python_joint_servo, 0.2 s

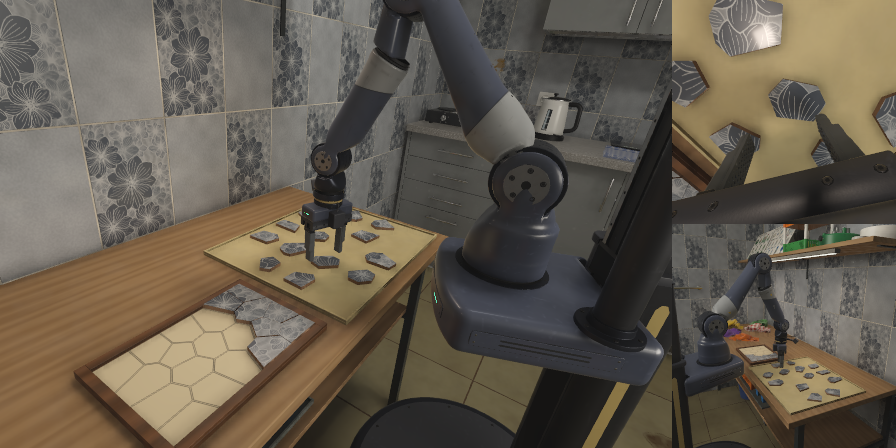R joints 17 46 106 0 28 24, 415 -105 58, 0 0 -100, -65 -76 0, 73. Torso joints 525. Base. Camera 277 659 479, 14 -90 -41, -98 -19 8
arm.servo_j([0.288, 0.807, 1.854, 0.000, 0.484, 0.423])
arm.gripper.move(0.073)
torso.move(0.525)
base.move(0.000, 0.000, 0.000)

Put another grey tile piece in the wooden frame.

arm.servo_j([0.352, 0.858, 1.833, 0.001, 0.451, 0.206])
